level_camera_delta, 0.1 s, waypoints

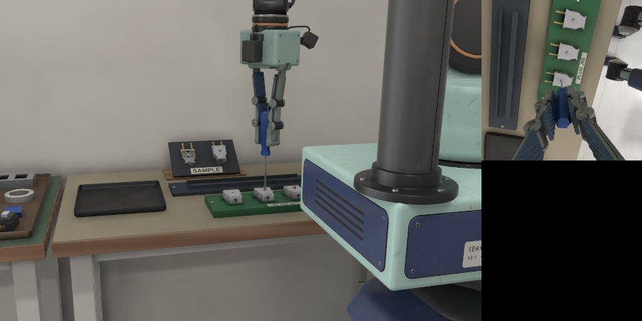R 50 191 950, -1 100 -2, 64 -1 -77, 17. Base. Camera 1179, 0 25 97, 100 -1 0

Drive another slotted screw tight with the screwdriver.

R498496501500463500483 B500500500
